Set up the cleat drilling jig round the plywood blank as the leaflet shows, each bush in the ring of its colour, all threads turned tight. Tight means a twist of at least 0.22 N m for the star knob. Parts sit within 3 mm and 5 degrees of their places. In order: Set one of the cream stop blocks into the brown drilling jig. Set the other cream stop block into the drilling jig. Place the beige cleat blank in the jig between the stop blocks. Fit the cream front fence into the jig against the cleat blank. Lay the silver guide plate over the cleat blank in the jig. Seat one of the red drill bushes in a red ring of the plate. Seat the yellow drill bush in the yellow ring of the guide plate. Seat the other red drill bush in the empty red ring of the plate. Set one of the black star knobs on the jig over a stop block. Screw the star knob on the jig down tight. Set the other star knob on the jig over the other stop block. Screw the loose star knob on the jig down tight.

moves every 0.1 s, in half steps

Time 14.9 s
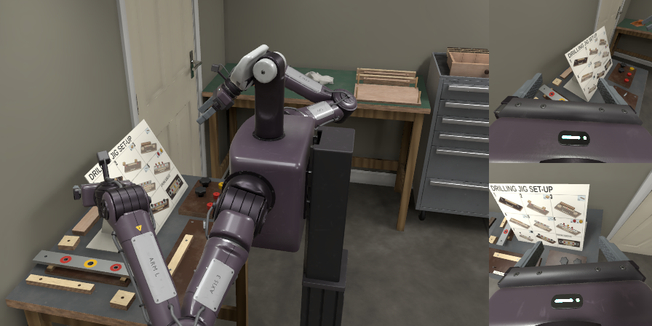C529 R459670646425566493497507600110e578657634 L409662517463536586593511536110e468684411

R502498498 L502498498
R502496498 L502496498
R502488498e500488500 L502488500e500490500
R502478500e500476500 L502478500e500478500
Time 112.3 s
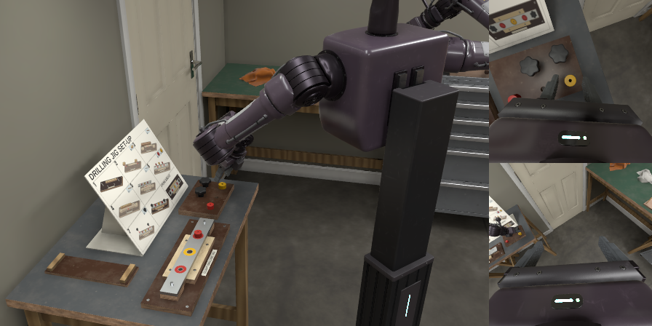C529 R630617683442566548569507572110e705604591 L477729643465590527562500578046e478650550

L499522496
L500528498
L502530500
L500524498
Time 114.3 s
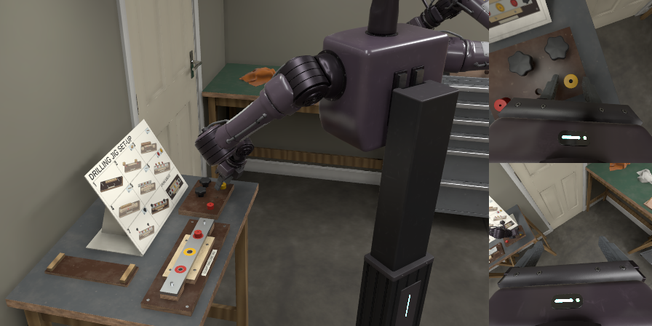C529 R630617683442566548569507572110e705604591 L477737643465590528562500578046e479651551

L500498498
hold
hold
hold
hold
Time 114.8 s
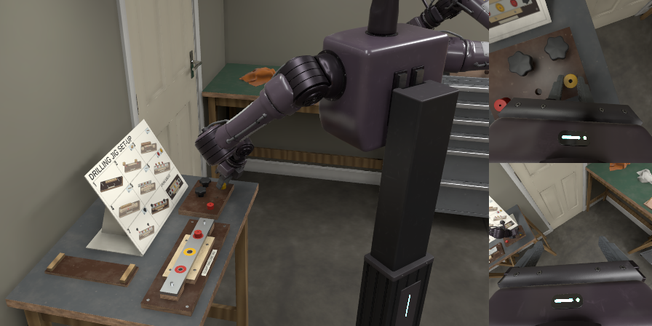C529 R630617683442566548569507572110e705604591 L477737643465590528562500578027e479651551

L500486498
L499466496500498500500
L495446485500494500500
L493434467500490500500
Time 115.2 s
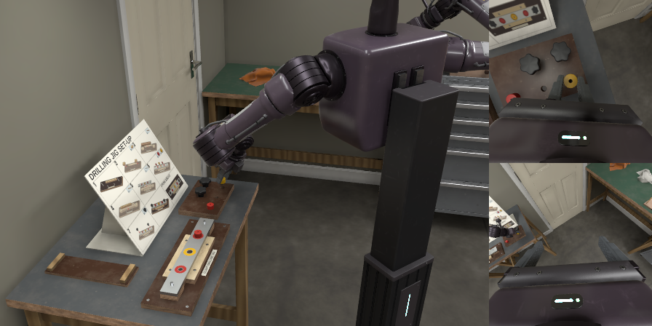C529 R630618684442566548569507572110e705604591 L477729642465590527560499580027e478650549

L489438443500486500500
L482454418500484500500
L478474400500484500500
L477488394498484500500
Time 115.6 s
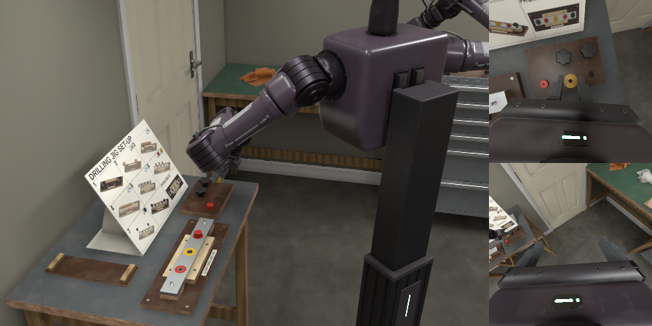C529 R630617683442566548569507572110e705604591 L473720623462589523550499586027e474648536

L479498394498482500500
L479500394500482500500
L479500394500484500500
L481500394500484500500
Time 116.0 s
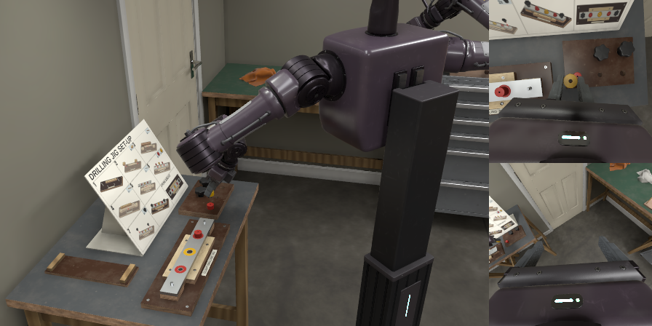C529 R630617683442566548569507572110e705604591 L468720601459590518539500592027e471639519

L481500394500484500500
L479500396500484498500
L479500396500484498500
L481500394500484500500
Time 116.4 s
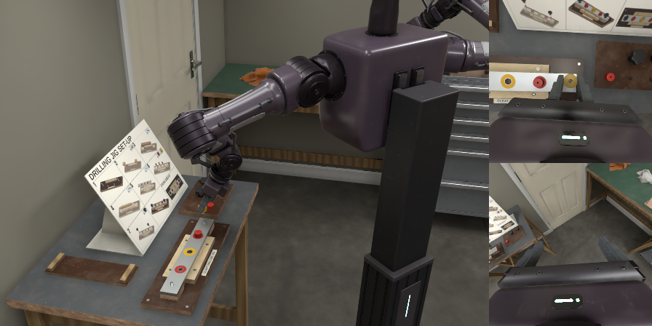C529 R630617683442566548569507572110e705604591 L463720578458590512527499596027e469622505

L481500396500484500500
L481500396500484500500
L482500400500484500500
L483504410500486500500
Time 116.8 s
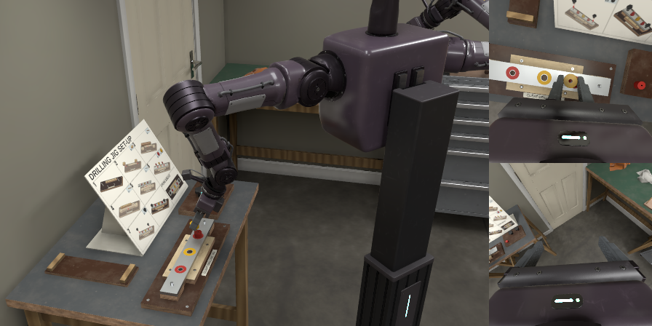C529 R630617683442566548569507572110e705604591 L459721556457590507515499599027e468602500

L485508423500488500500
L487512435498490500500
L492516451498492500500
L495520468500494500500
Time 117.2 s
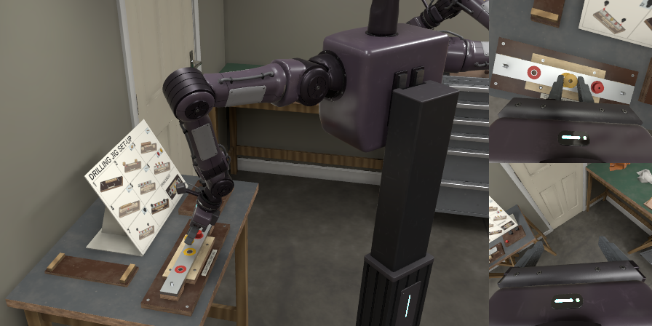C529 R630617683442566548569507572110e705604591 L456724543456590503508500600027e469595500

L497518480500496502500
L500512490
L501508496500498500500
L502504498
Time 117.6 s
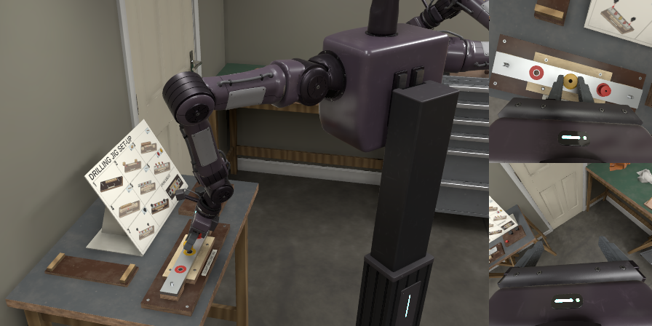C529 R630617683442566548569507572110e705604591 L456727542456590503506500600027e469598499

L502502500
hold
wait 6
L504498499
hold
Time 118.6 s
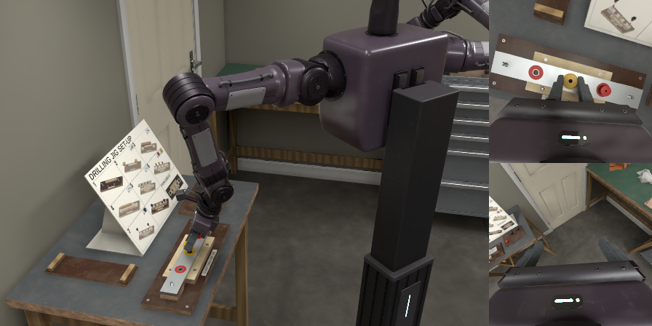C529 R630617683442566548569507572110e705604591 L456727542456590503506500600027e469598499

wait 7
L502500498
L502502500
L502506500
L502508500
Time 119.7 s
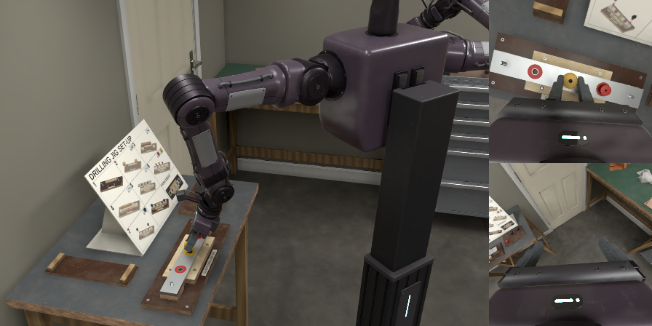C529 R630617683442566548569507572110e705604591 L456728542456590503506500600027e469599499

L502510498
L502510498
L502508498
L502508498
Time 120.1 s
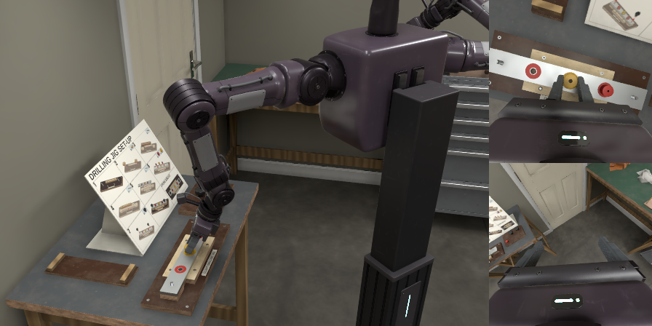C529 R630617683442566548569507572110e705604591 L456730542456590503506500600027e469602499

hold
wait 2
L502498498500500500510
L502498498500500500508
hold
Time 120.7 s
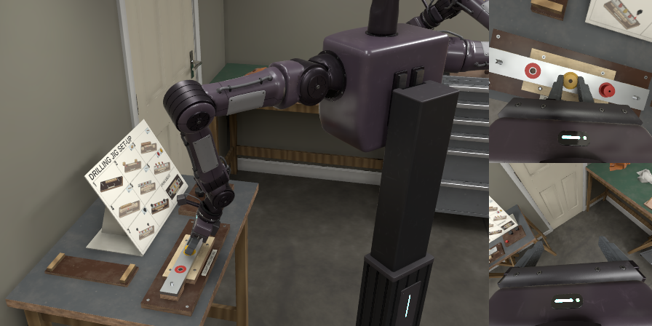C529 R630617683442566548569507572110e705604591 L456731542456590503506500600027e469602499

hold
hold
L500500500
L500496500
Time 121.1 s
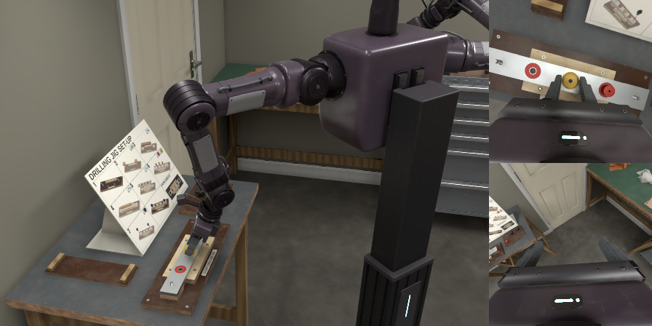C529 R630617683442566548569507572110e705604591 L456731542456590503506500600035e469602499

L502482498
L501472492
L494478475
L488490463
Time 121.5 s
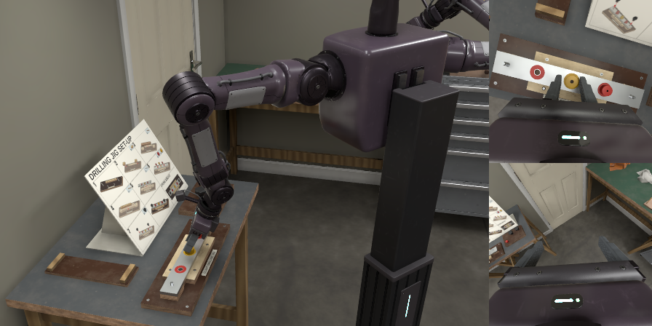C529 R630617683442566548569507572110e705604591 L456727540456590503506500600035e469597500

L494502475
L498512490
L502518498
L500518498
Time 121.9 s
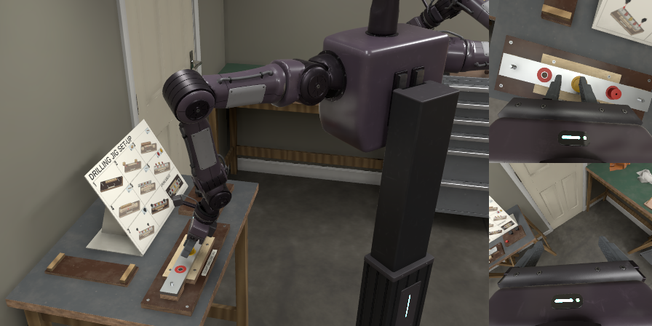C529 R630617683442566548569507572110e705604591 L454728537456590503506500600035e469597500

L504522497
L504528497
L504530497
L501532496
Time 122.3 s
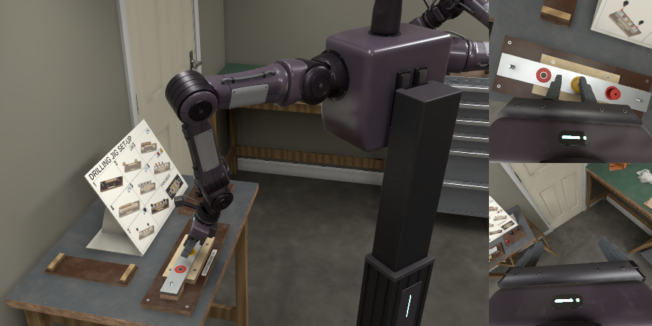C529 R631618683442565548569507572110e705604591 L454728537454589505506498600034e469598499

hold
hold
L503510495493502495500
L504486501493504495508
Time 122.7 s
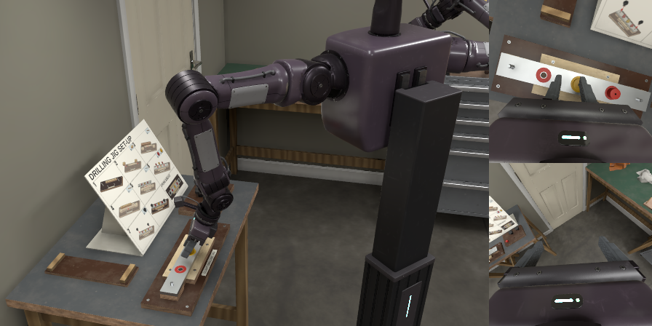C529 R631618683442566549569507572110e705604591 L455728537455589505506498600035e469597500

L505464528495510497500
L510452559498518498500
L520468582498524498500
L522486600498524498500
